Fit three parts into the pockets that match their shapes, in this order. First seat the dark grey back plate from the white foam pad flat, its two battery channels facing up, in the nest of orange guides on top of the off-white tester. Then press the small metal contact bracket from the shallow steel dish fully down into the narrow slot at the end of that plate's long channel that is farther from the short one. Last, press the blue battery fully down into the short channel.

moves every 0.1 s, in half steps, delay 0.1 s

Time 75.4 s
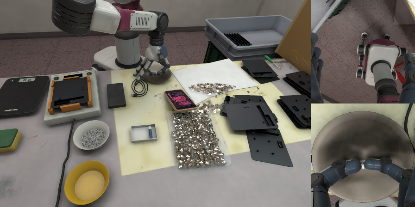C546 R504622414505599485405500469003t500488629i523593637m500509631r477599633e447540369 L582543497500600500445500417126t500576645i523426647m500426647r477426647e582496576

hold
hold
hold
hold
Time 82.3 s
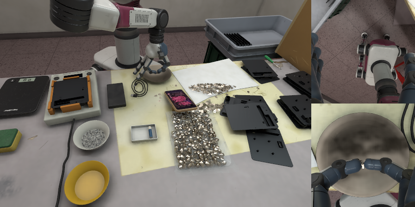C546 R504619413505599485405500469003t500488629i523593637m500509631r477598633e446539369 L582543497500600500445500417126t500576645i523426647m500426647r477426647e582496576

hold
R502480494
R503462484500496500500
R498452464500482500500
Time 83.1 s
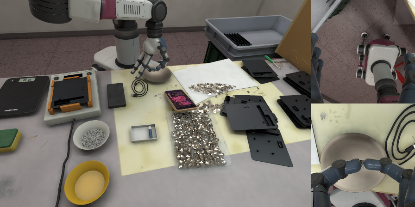C546 R502608402508599487414500449003t500488629i523593637m500509631r477598633e428533371 L582543497500600500445500417126t500576645i523426647m500426647r477426647e582496576

R459474443500458500500
R451480447498458500500i500504497r500499501
R447484451498460502500m500499500
R456488461500468502500m500499500
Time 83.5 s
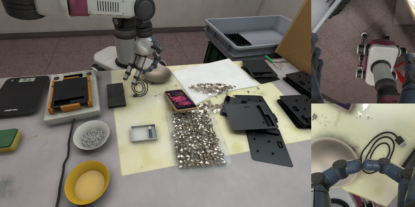C546 R493603391512599490433501426000t500490628i523594636m500507629r477598634e408535376 L582543497500600500445500417126t500576645i523426647m500426647r477426647e582496576

R477494479500482500500
Rm500499500
hold
R500500500500500500500m500499500
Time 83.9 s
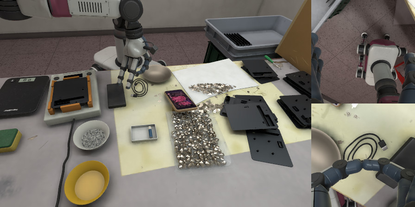C546 R489601387513599491442500419000t500490628i523596635m500506630r477597634e403536379 L582543497500600500445500417126t500576645i523426647m500426647r477426647e582496576

Rt500501500
hold
hold
Rm500499500
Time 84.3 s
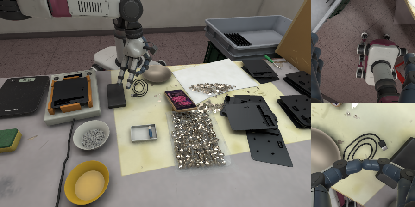C546 R489601387513599491442501419000t500490628i523596635m500506630r477597634e403536379 L582543497500600500445500417126t500576645i523426647m500426647r477426647e582496576

hold
Rm500498499
hold
hold
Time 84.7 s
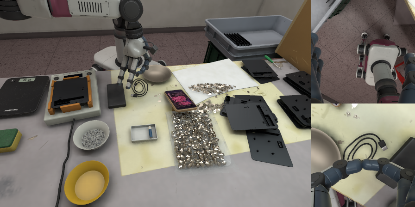C546 R489601387513599491442501419000t500490629i523596635m500506630r477597634e403536379 L582543497500600500445500417126t500576645i523426647m500426647r477426647e582496576

hold
hold
hold
hold
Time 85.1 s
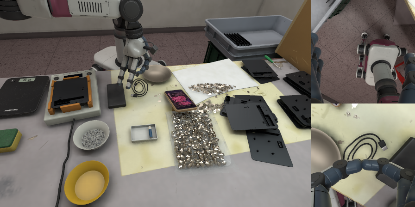C546 R489601387513599491442501419000t500490629i523596635m500506630r477597634e403536379 L582543497500600500445500417126t500576645i523426647m500426647r477426647e582496576

hold
hold
hold
hold
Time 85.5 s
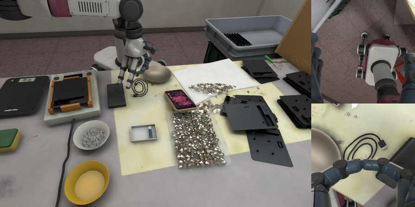C546 R489601387513599491442501419000t500490629i523596635m500506630r477597634e403536379 L582543497500600500445500417126t500576645i523426647m500426647r477426647e582496576

hold
hold
hold
hold
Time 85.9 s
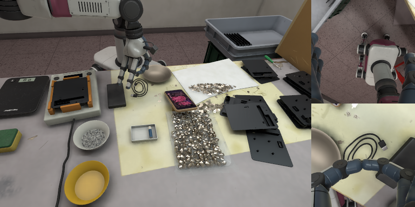C546 R489601387513599491442501419000t500490629i523596635m500506630r477597634e403536379 L582543497500600500445500417126t500576645i523426647m500426647r477426647e582496576

hold
hold
hold
hold
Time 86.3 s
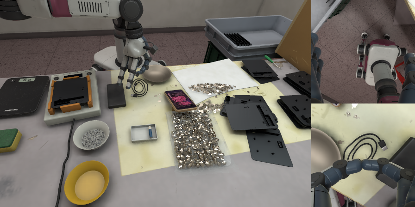C546 R489601387513599491442501419000t500490629i523596635m500506630r477597634e403536379 L582543497500600500445500417126t500576645i523426647m500426647r477426647e582496576

hold
hold
hold
hold
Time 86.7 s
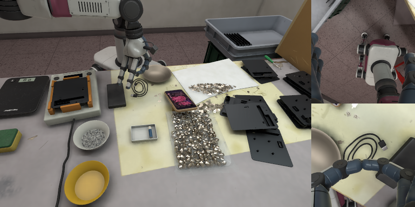C546 R489601387513599491442501419000t500490629i523596635m500506630r477597634e403536379 L582543497500600500445500417126t500576645i523426647m500426647r477426647e582496576

hold
hold
hold
hold
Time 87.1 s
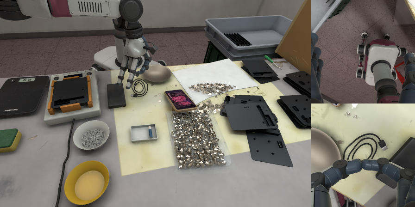C546 R489601387513599491442501419000t500490629i523596635m500506630r477597634e403536379 L582543497500600500445500417126t500576645i523426647m500426647r477426647e582496576

hold
hold
hold
hold
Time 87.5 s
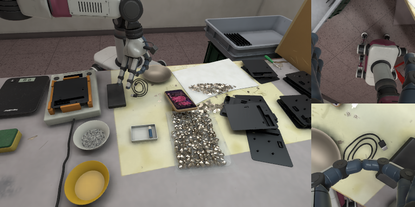C546 R489601387513599491442501419000t500490629i523596635m500506630r477597634e403536379 L582543497500600500445500417126t500576645i523426647m500426647r477426647e582496576

hold
hold
hold
hold
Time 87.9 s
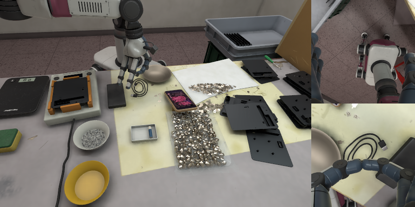C546 R489601387513599491442501419000t500490629i523596635m500506630r477597634e403536379 L582543497500600500445500417126t500576645i523426647m500426647r477426647e582496576

hold
hold
hold
hold
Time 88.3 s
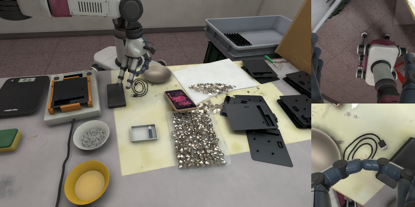C546 R489601387513599491442501419000t500490629i523596635m500506630r477597634e403536379 L582543497500600500445500417126t500576645i523426647m500426647r477426647e582496576

hold
hold
hold
hold
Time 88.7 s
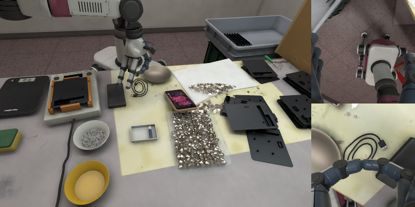C546 R489601387513599491442501419000t500490629i523596635m500506630r477597634e403536379 L582543497500600500445500417126t500576645i523426647m500426647r477426647e582496576

hold
hold
hold
hold
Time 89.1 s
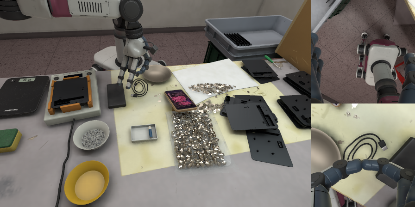C546 R489601387513599491442501419000t500490629i523596635m500506630r477597634e403536379 L582543497500600500445500417126t500576645i523426647m500426647r477426647e582496576

hold
hold
R508508504504524502500i500501499m500499500
R513516509506548502500t500499500i500503497m500503500r500502498
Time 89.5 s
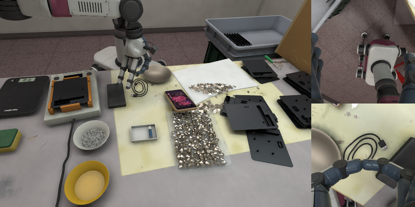C546 R489601387513599491440501420000t500490629i523596635m500506630r477597634e404536378 L582542497500600500445500417126t500576645i523426647m500426647r477426647e582496576

R517520509506558504500t500496500i500504497m500506501r500504496
R515518509508560504500t500495501m500507501
R515518509508560504500t500496500i500503497r500504497
R517520509508558502500t500498500i500504496
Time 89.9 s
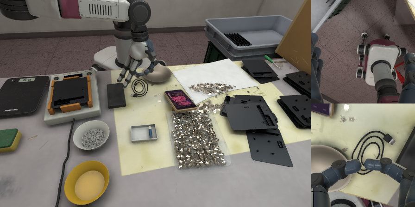C546 R492606389506600493410502456008t500486629i523598634m500512631r477597634e413534374 L582542497500600500445500417126t500576645i523426647m500426647r477426647e582496576

R517520511506558502500
R515518511506560504500i500506495r500504496
R515518509508560504500r500504496
R515520509508558502500
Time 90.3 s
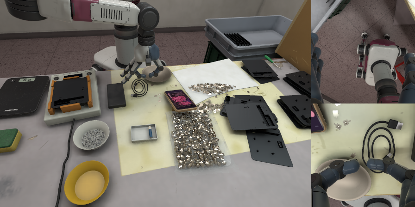C546 R495609391501600495400501491010t500486629i523599633m500513631r477599632e421533372 L582542497500600500445500417126t500576645i523426647m500426647r477426647e582496576

R515522509508556502500
R513522511506550502500
R511528513504532502500
R509530515
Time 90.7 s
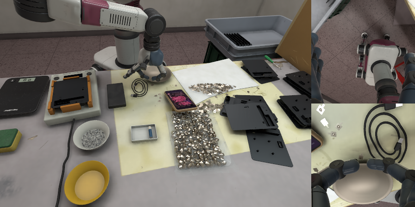C546 R499615393498600501405498530010t500485629i523602629m500513631r477599632e427534371 L582543497500600500445500417126t500576645i523426647m500426647r477426647e582496576

R503522508
hold
hold
hold
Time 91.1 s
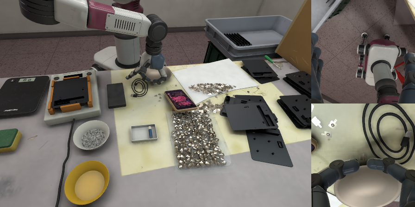C546 R499618394498600501405498531010t500485629i523602629m500513631r477599632e428535370 L582542497500600500445500417126t500576645i523426647m500426647r477426647e582496576

hold
hold
hold
hold
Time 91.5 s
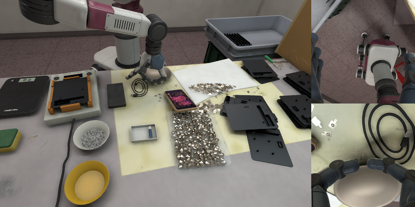C546 R499618394498600501405498531010t500485629i523602629m500513631r477599632e428535370 L582543497500600500445500417126t500576645i523426647m500426647r477426647e582496576

hold
hold
hold
hold
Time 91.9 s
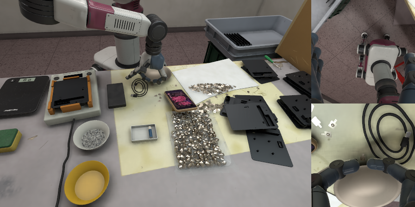C546 R499618394498600501405498531010t500485629i523602629m500513631r477599632e428535370 L582543497500600500445500417126t500576645i523426647m500426647r477426647e582496576

hold
hold
hold
hold
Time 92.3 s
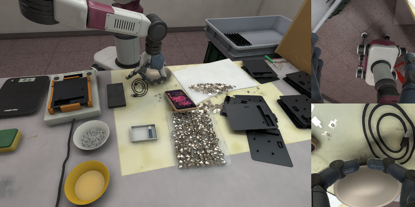C546 R499618394498600501405498531010t500485629i523602629m500513631r477599632e428535370 L582543497500600500445500417126t500576645i523426647m500426647r477426647e582496576

hold
hold
hold
hold
